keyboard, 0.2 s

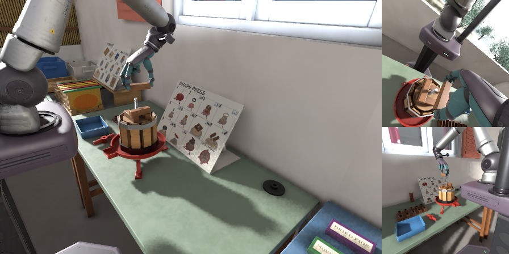R -180 247 810, 1 100 0, -87 1 -49, 75, tips 14 2 125, 24 92 126, 6 92 125, -10 43 56, -22 41 51. Base. Camera 569, 2 46 89, 100 -5 0

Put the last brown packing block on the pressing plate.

> a13 f29 w2 q4 x15
